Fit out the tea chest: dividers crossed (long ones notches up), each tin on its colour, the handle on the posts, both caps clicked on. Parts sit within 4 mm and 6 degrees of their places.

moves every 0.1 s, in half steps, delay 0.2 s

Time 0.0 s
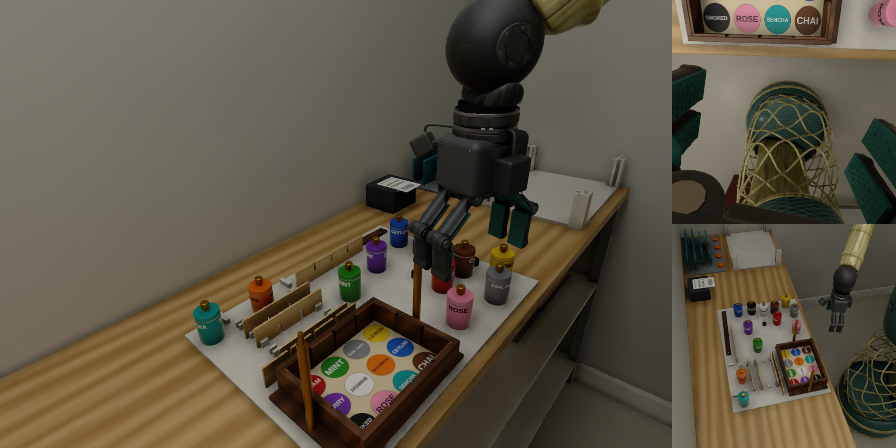C526 R533563353501600500585499552112e634442366

hold
B505500504
B518500514
B534501527
R492506506 B545501536
B549502538
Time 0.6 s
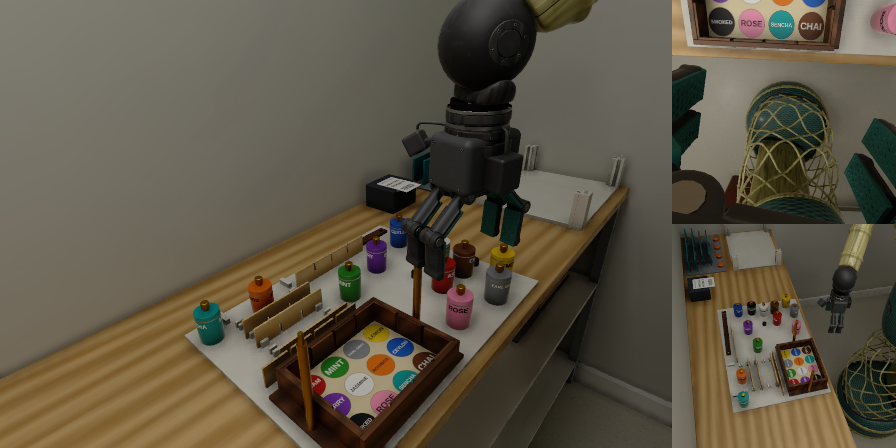C526 R526562355500600501583499556112e626442372

B546502536
B536501527
B519500512
R506496498
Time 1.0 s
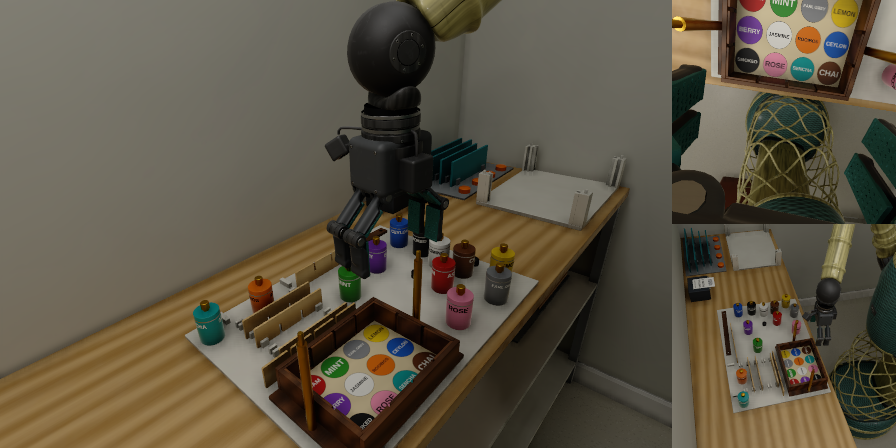C526 R506564359501600500577499564112e605442386

hold
hold
R497502502
hold
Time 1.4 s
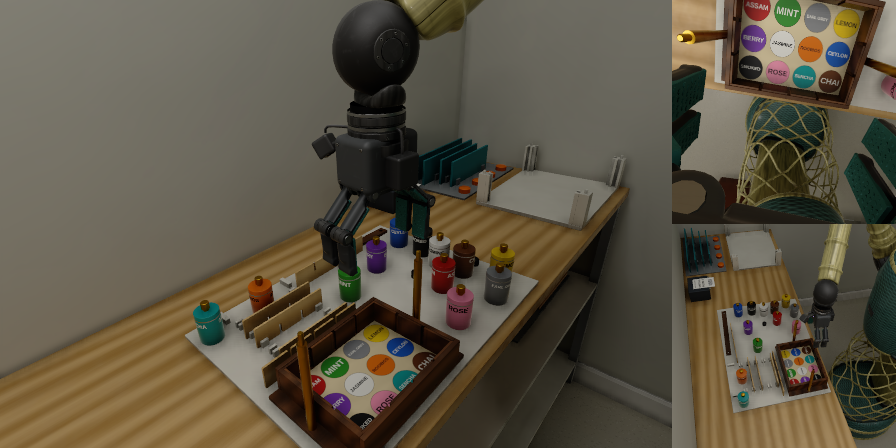C526 R505563359501600500577499564112e603442387

hold
R500496503500498500500
R497498512500494500500
R493508533500484500500
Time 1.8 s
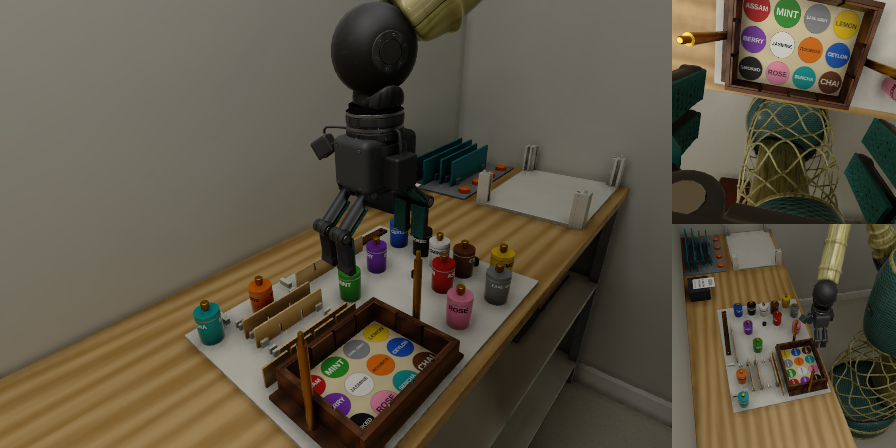C526 R505563360501600500576499565112e603442388

R490520551500474500460
R487530564500468500460
R483534572500464500460e492544570
R484534574500464500460e494548573
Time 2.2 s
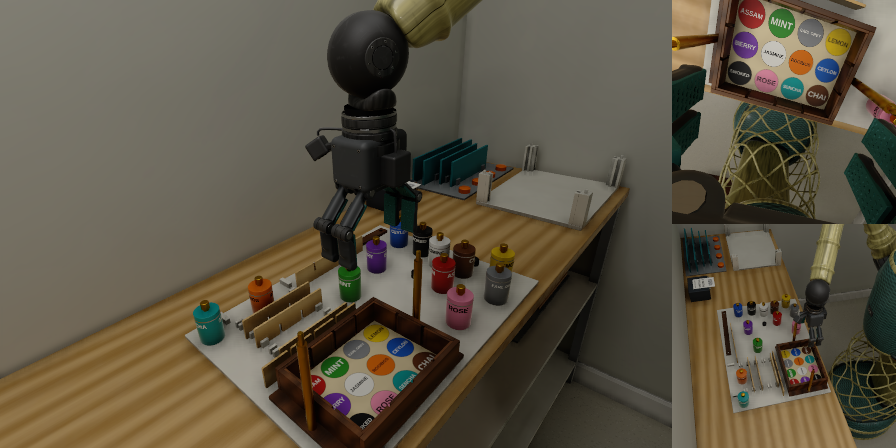C526 R503566370501600500564499577101e602447397

R486532572501462502460e495546568
R486532572501462502465e497544561
R485532571500464500500e498548558
R483534572500464500500e498550555
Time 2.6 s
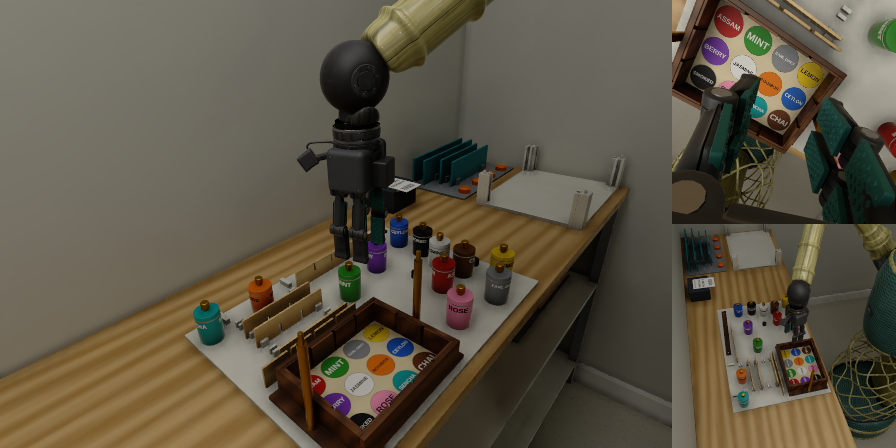C526 R500574386501600500540500592027e601457412

R484534574501462502500e499548554
R486532572501462502500e501550553
R485532571501464502500e500550548
R484534574501464502500e499552547
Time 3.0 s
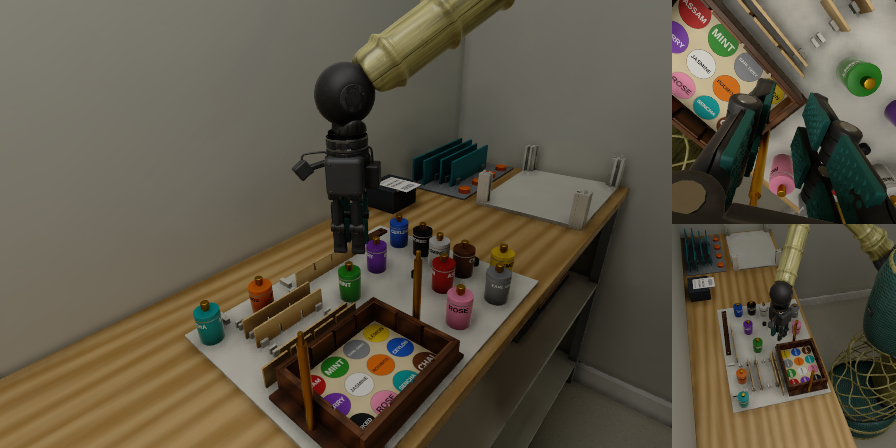C526 R497581401501600499513500599026e601468424

R484534574501462502500e499552544
R486532572501462502500e500552541
R485532571503464500500e497550538
R485532571503464500500
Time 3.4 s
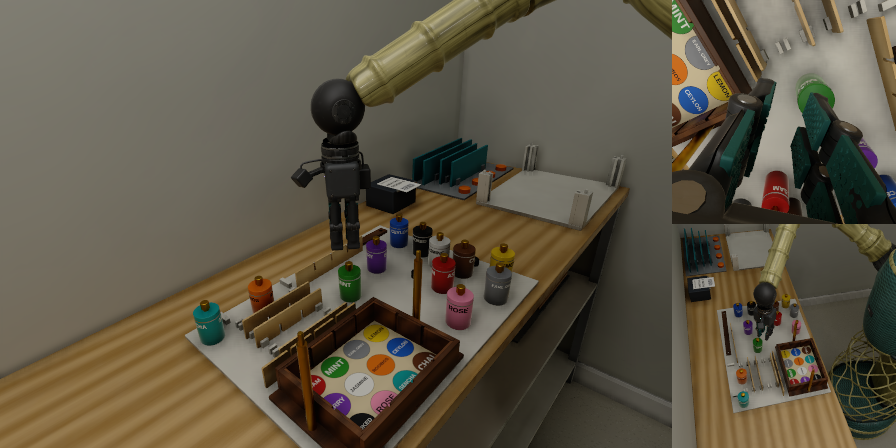C526 R494587415500600499489501599026e601477432

R485534571500462500500
R484534574500462500500
R484532574501464502500e498554530
R485532571501464502500e500554528
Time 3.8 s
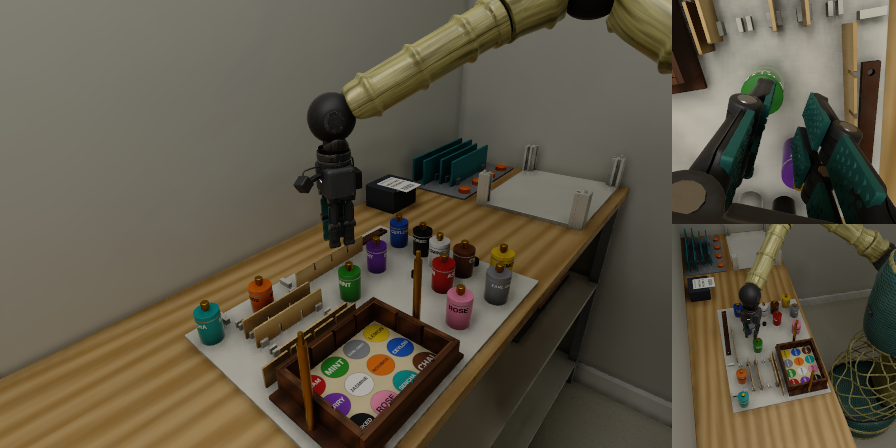C526 R490594431501600499461501592026e601488440

R486534570501462502500e496550524
R485536565501464502500e493548521
R486536557501468502500e491546517
R491538537501478502500e492536512
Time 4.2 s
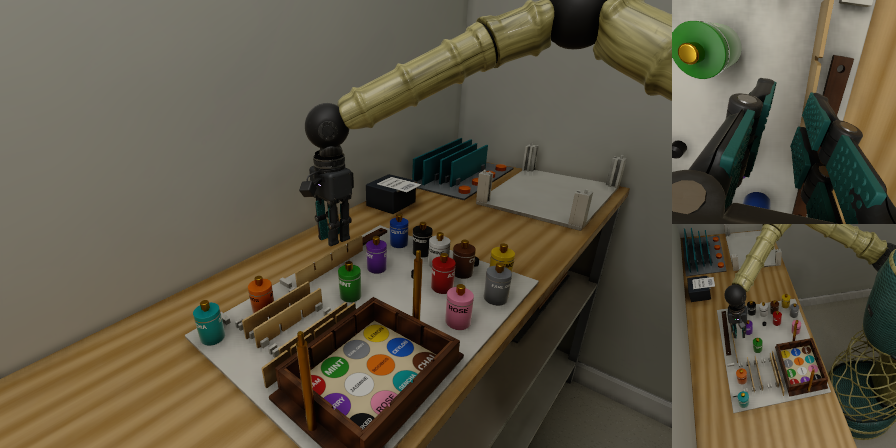C526 R487603448500600499435501576026e599503447

R497534515503490500500e493526508
R498520501e497512502
Re500502500
hold
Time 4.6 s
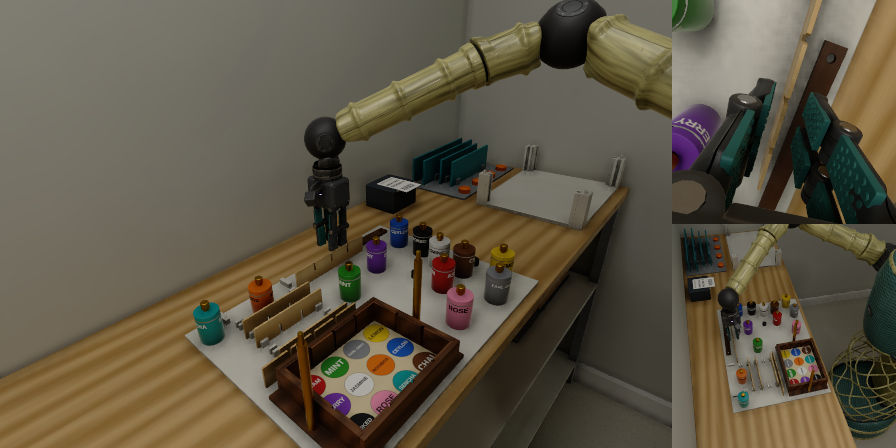C526 R486609453500600500428500569026e598508449

hold
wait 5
R496512498500498500500
R493526495
R495538497
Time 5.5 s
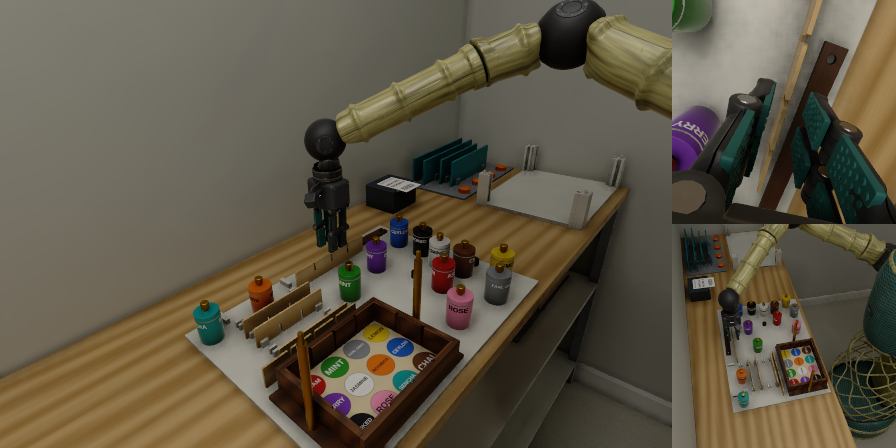C526 R485610453500600500428500569026e597509449

R499538498500500500494
R500526500
R500510500
hold
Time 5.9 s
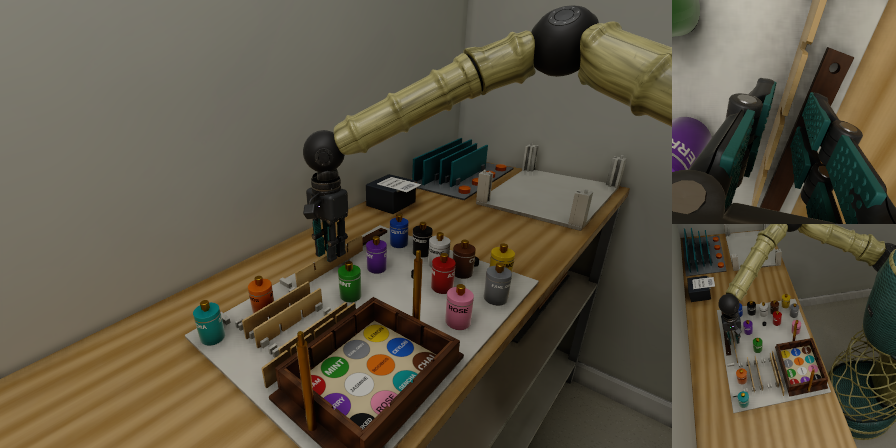C526 R485617452500600500427500569020e595512449

R502498499500500500480
hold
R500500500
hold
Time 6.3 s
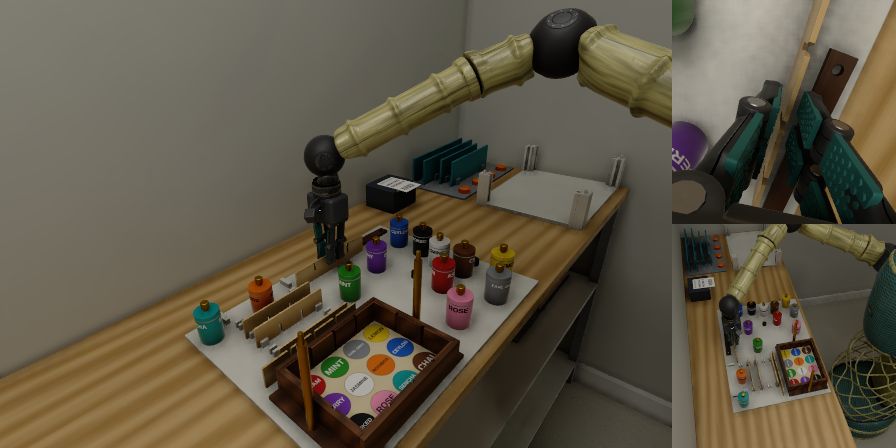C526 R485618452500600500427500569008e595512449

R499498498
R499484498
R500464497
R502436493e515470496
R505416483e521460494
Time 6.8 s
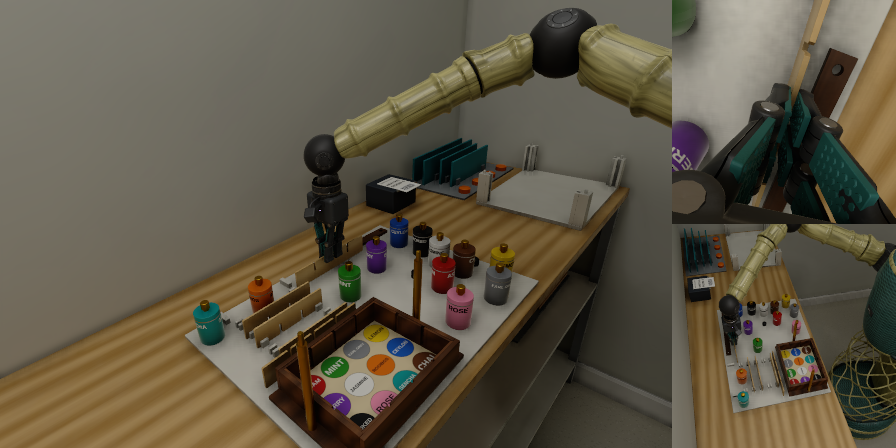C526 R484616452500600500427500569003e596510449

R510408464e521448488
R514414443e523444484
R517430425e519446482
R521442414e518448481
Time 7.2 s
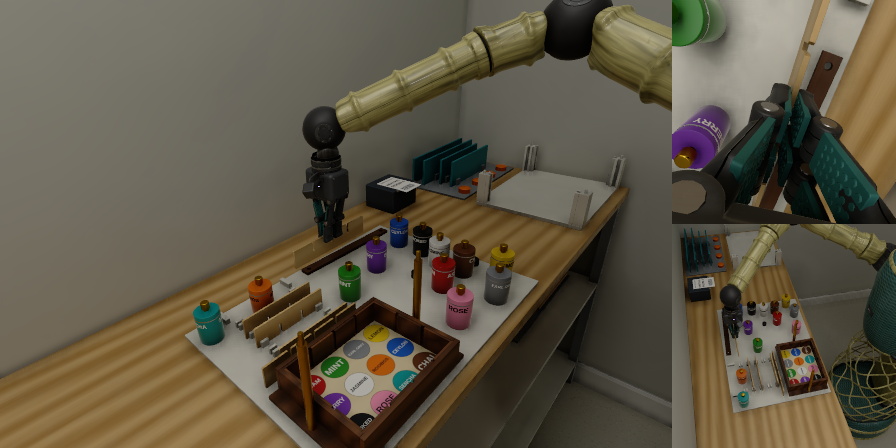C526 R486600449499600500427499569003e599503447

R524452407e515452480
R525458403e514454479
R524460402e510456477
R523460403e509458475
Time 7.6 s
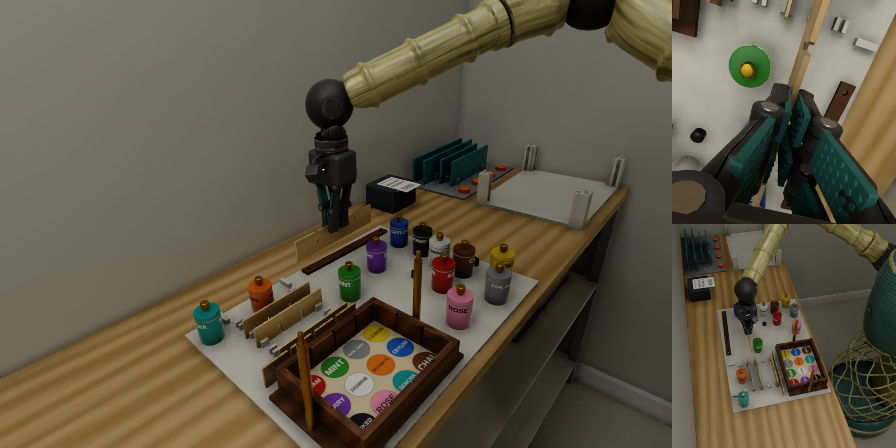C526 R491586429499600501427499569003e604489442

R523460403e507458474
R525460403e504458473
R524460402e503458472
R524460402e502460470
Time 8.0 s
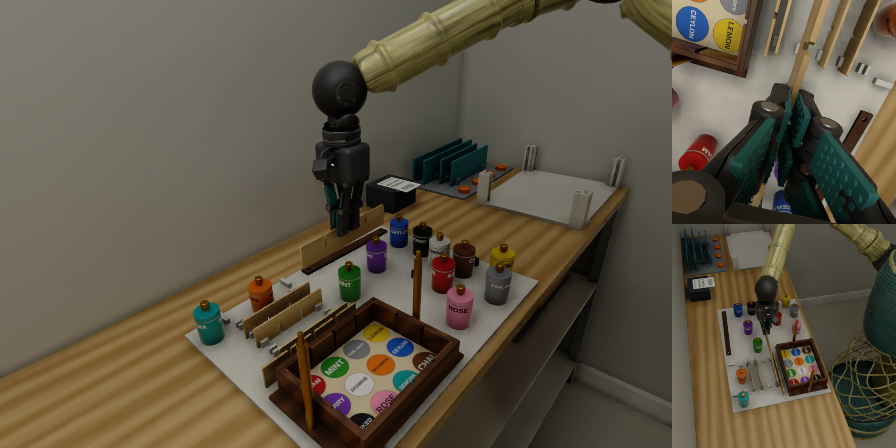C526 R496578408499600501427499569003e606479436

R524462402e502462468
R524460405e501462466
R524464407e498464466
R522470409e494468467
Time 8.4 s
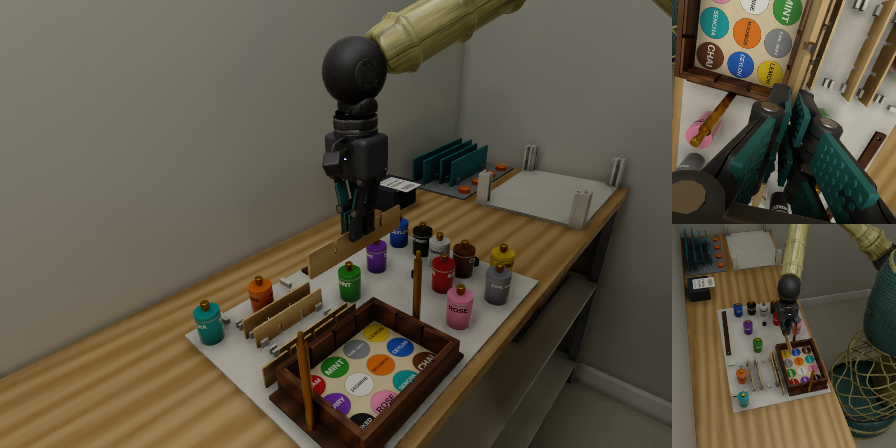C526 R501569387499600501427499569003e607470429

R521496417
R517524425
R510554449497500500500
R504578473e463520499
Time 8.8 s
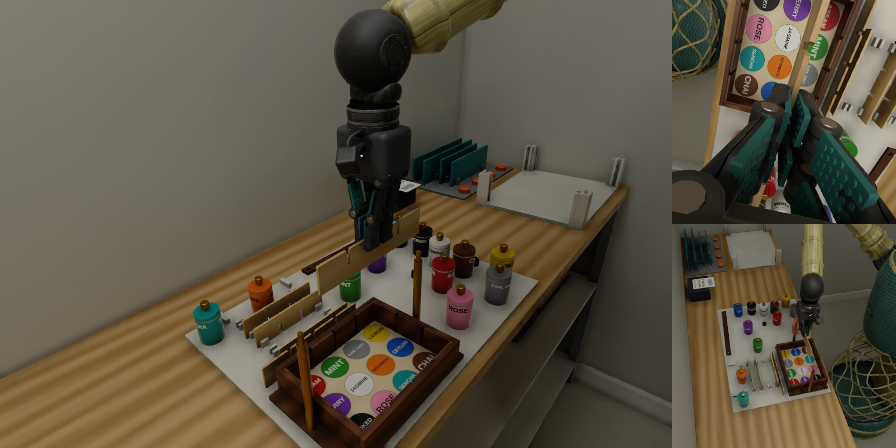C526 R506565371500600501427499569003e605465423

R503596490e458532508
R502602499e455536508
R500602500e454534503
R499596498e454532500
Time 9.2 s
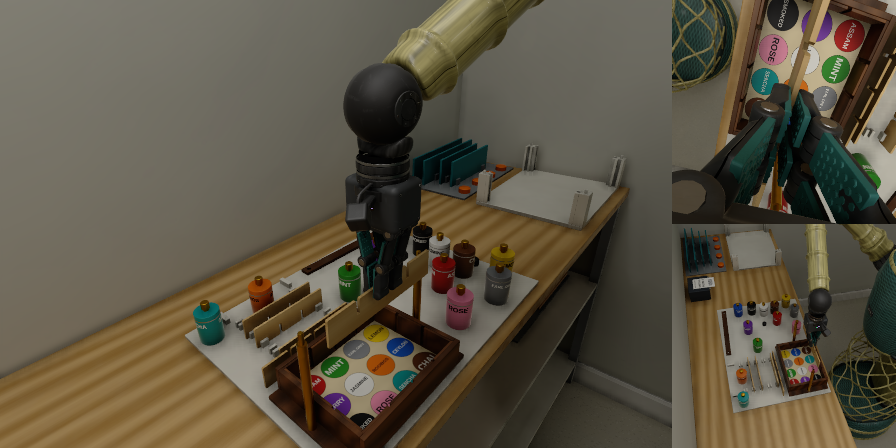C526 R507583364500600500427500569003e595470422

R500572500e466526499
R501546502e479518499
R501520502e490508497
R502506499e496502498
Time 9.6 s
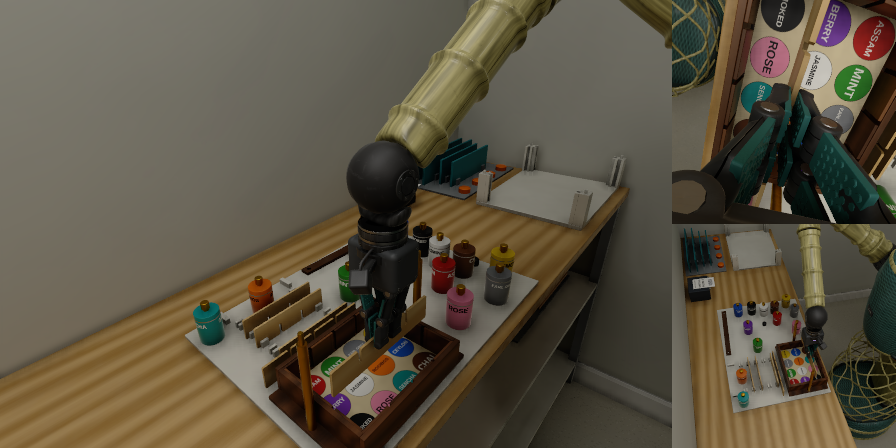C526 R507600363500600499427500569003e588475422

Re499500498
hold
hold
R498500501
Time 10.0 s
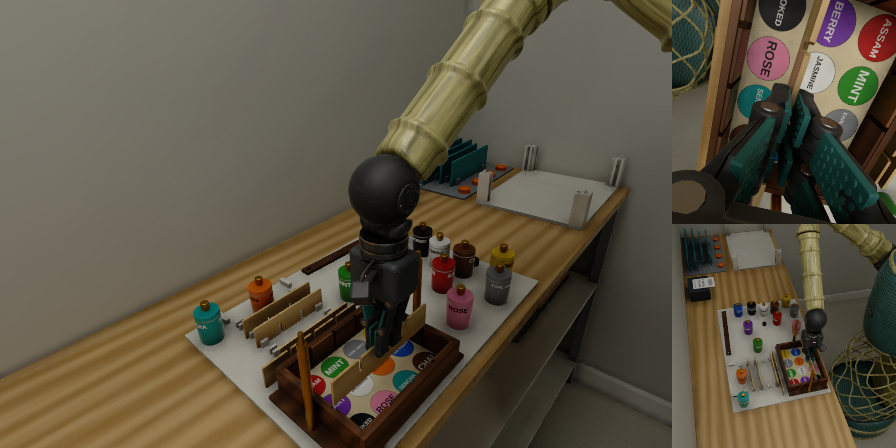C526 R507603364500600500427500569003e587476422

R498504501
R498508501
R500510500
R499510498
R499510498
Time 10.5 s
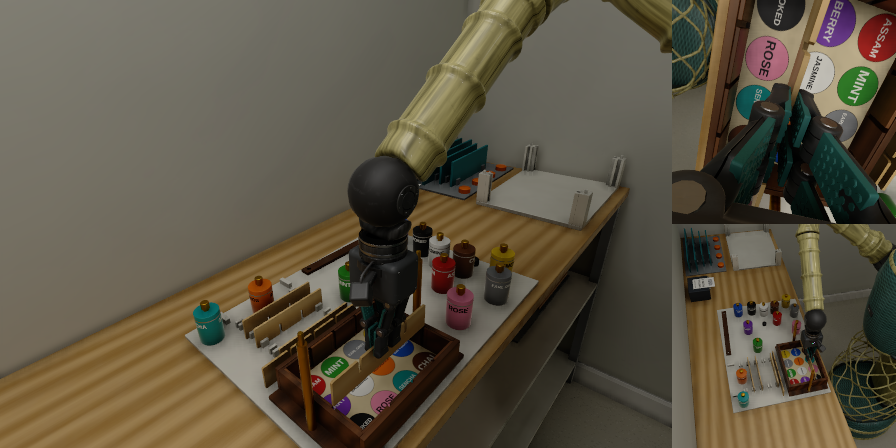C526 R507604364500600500427500569003e587476422

R500510500
R500510500
R500510500
R500510500
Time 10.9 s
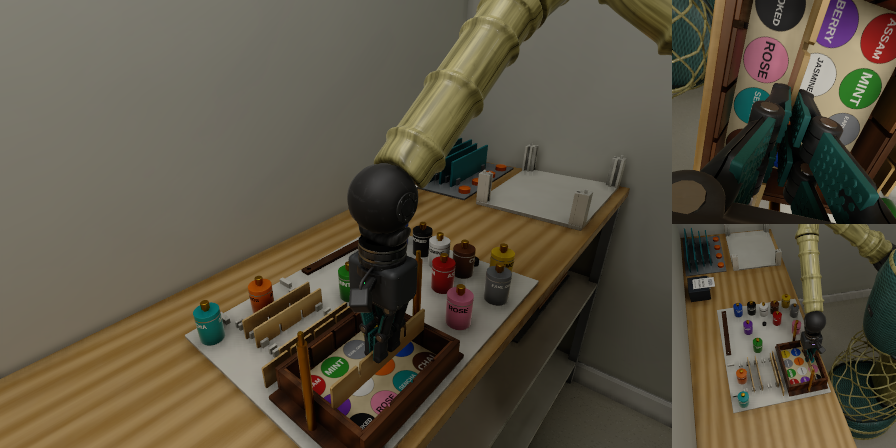C526 R507606364500600500427500569003e585477422

R500512500
R500512500
R500510500e494508502
R500510500e494508502
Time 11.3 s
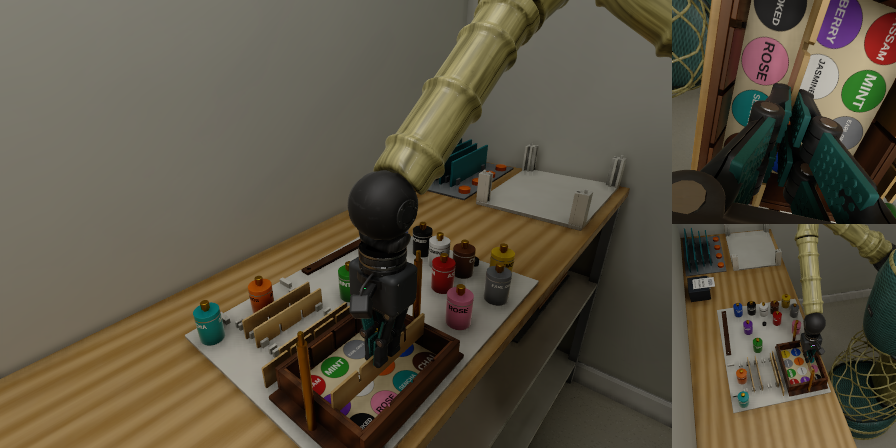C526 R507608364500600500427500569003e584478421

R500510500e493506501
R502510499e493508501
R500510497
R500512500
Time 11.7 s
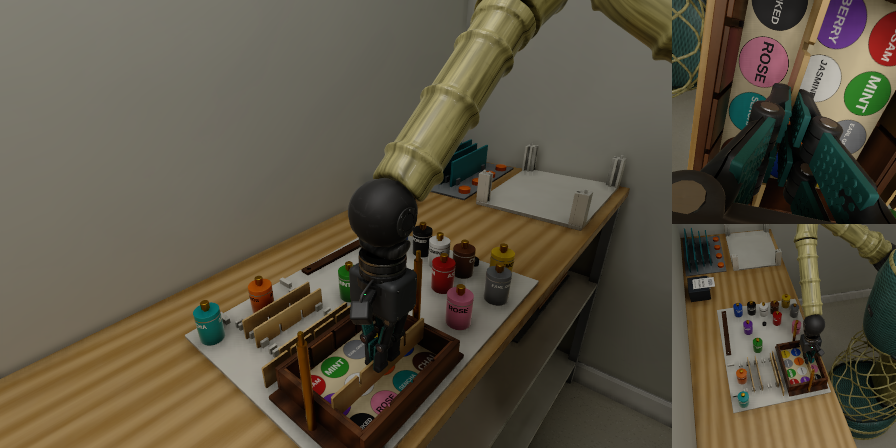C526 R507611364500600500427500569003e583479422

R500510500
R500510500
R500510500
R500510500
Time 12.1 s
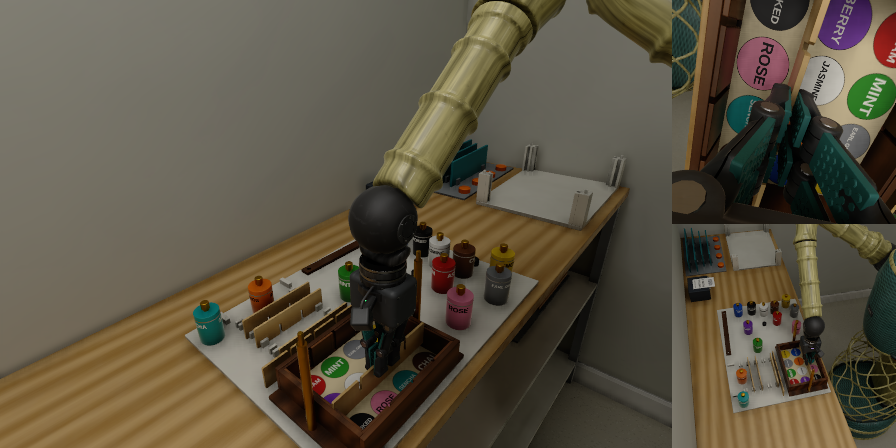C526 R507613364500600500427500569003e581481422

R500506500
hold
hold
R500500500500500500510
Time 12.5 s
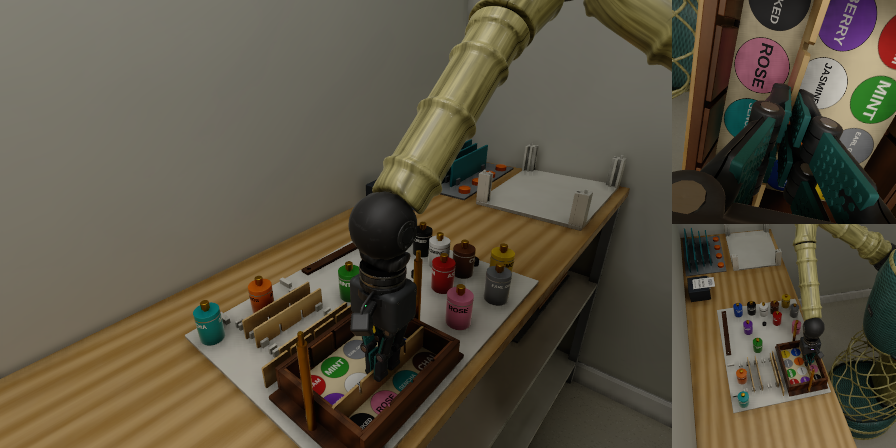C526 R507615364500600500427500569003e581481422

R500500500500500500508
hold
hold
R500498500
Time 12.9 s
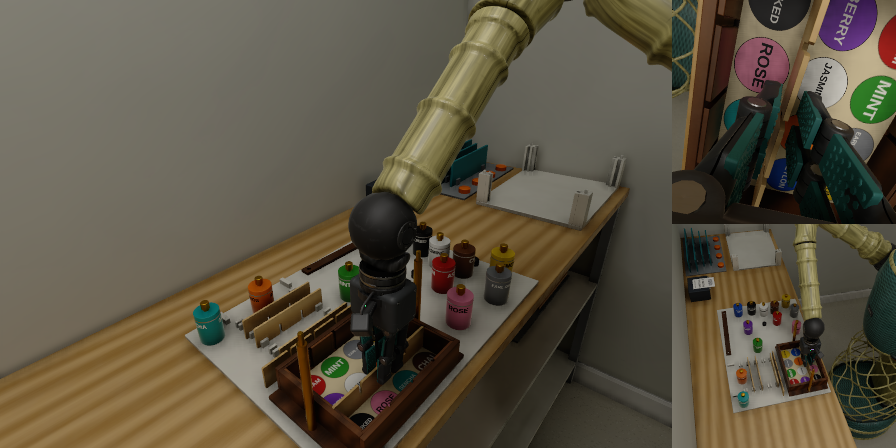C526 R507615364500600500427500569014e581481422

R499482498
R499464498
R487440500e522482503
R468428502e518486501
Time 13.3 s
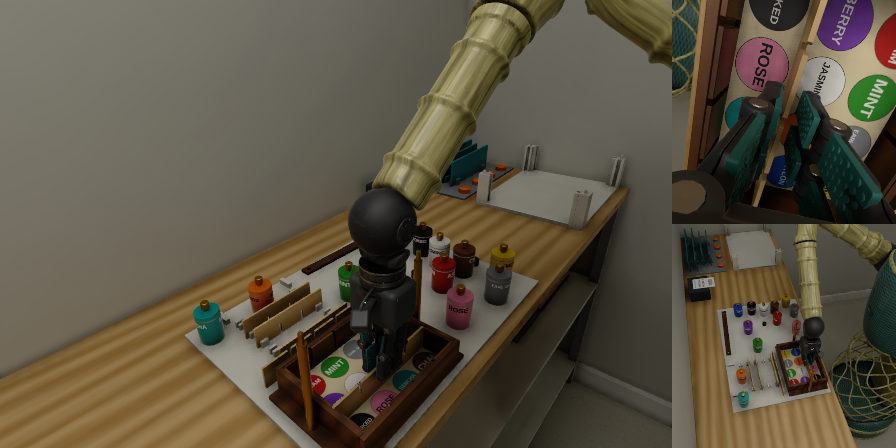C526 R507611364500600500427500569014e582479421

R441444506e495500494
R418470506e466520489
R401498507e445536485
R391512507e433544479
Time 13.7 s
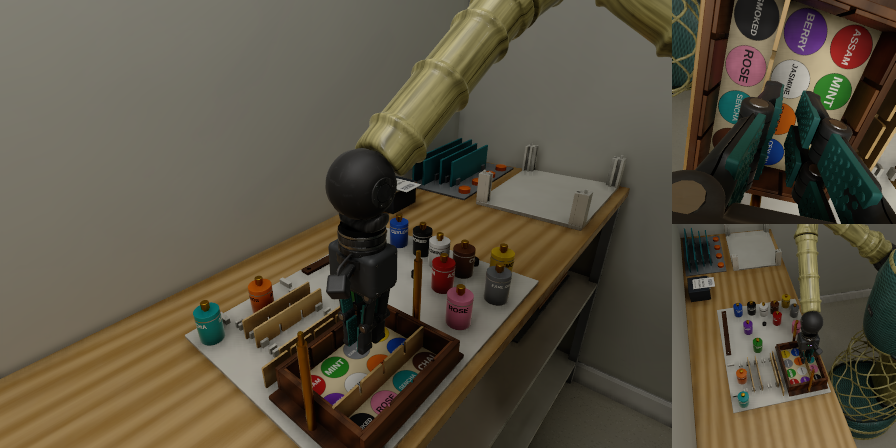C526 R498600365500600500427500569014e584478421

R391518510e430550476
R392516509e435552475
R409518508e443548476
R429522508e455538479
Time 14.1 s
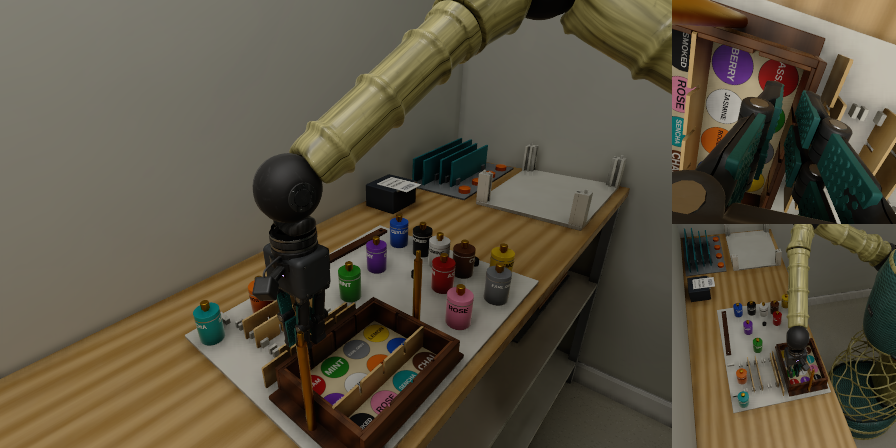C526 R475602367501600499427501569014e571487417

R458530505e469530486
R481532502e481522495
R494522499e492512499
hold
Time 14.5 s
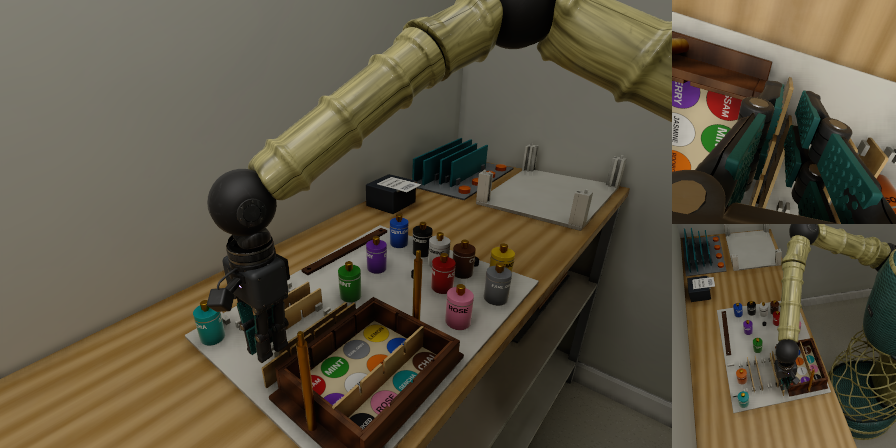C526 R462607368501600499427501569014e561496413

hold
hold
R501516502
R501530502
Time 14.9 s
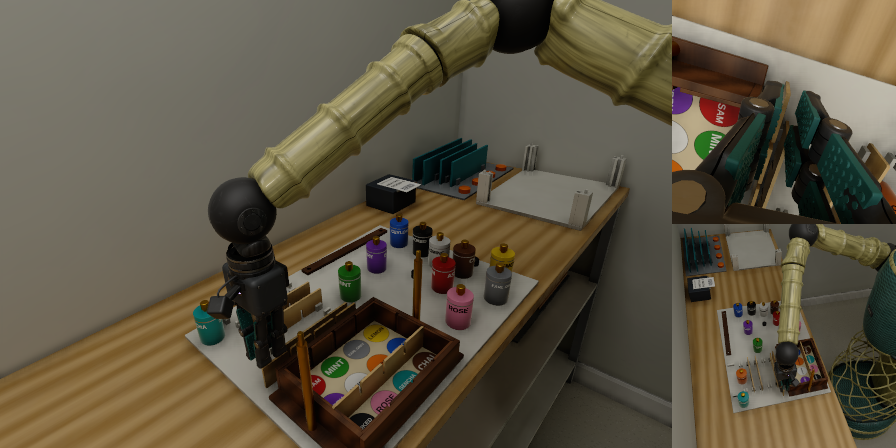C526 R462609368500600500427500569014e560497413

R500538500
R500536500
R500526500
R500510500
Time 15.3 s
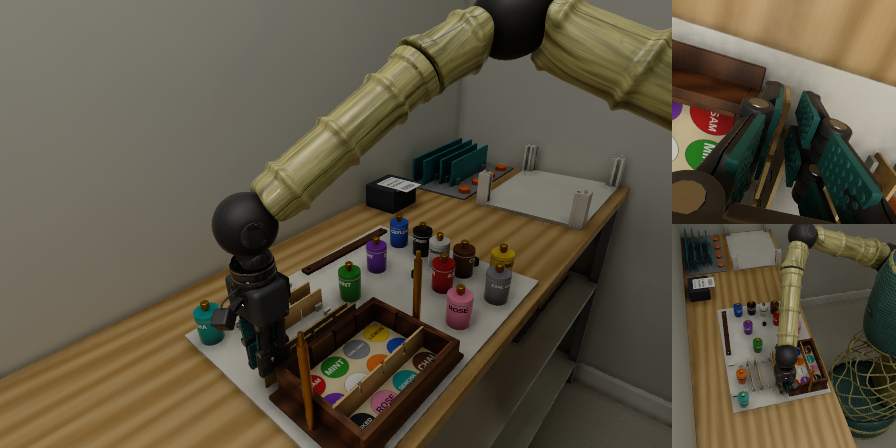C526 R462616368500600500427500569014e558501413

hold
R502500499500500500486
hold
hold
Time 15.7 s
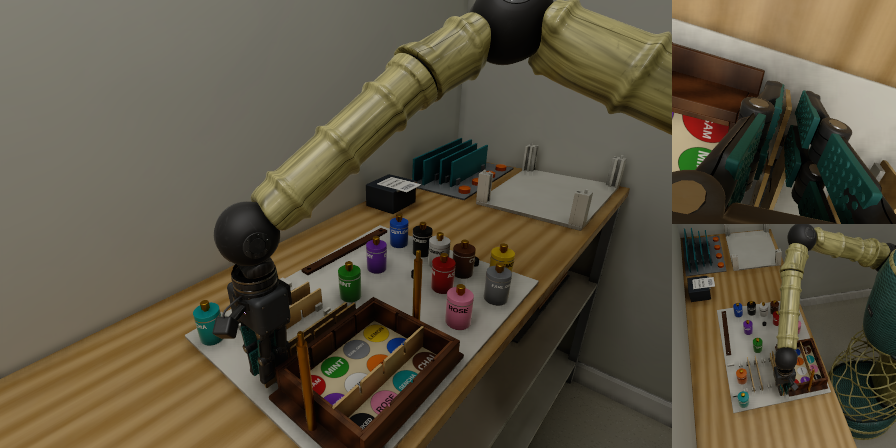C526 R462618368500600500427500569011e557501413

hold
R499500498
R491500492
R482498481e486510488
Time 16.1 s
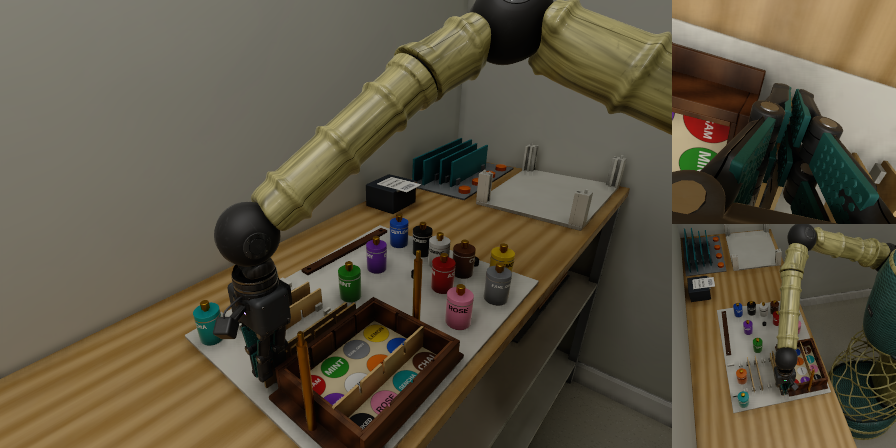C526 R462618368500600500427500569003e557501413

R468498466e474514477
R457500455e464518465
R453500448e460520455
R453500448e461520454
